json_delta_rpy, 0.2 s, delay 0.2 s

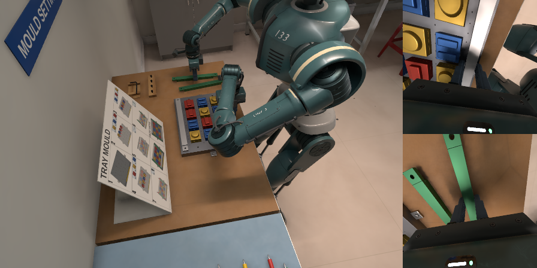R 347 -363 14, 0 -1 -100, -6 -100 1, 22. L 238 -50 36, 0 0 -100, -100 -1 0, 26. Base. Camera 426 718 832, -5 -65 -76, -99 15 -6

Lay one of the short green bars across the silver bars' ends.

{"right": {"position": {"x": 0.1, "y": 3.0, "z": 19.5}, "grip": 0.00}, "left": {"position": {"x": 0.9, "y": 3.4, "z": 18.3}}}
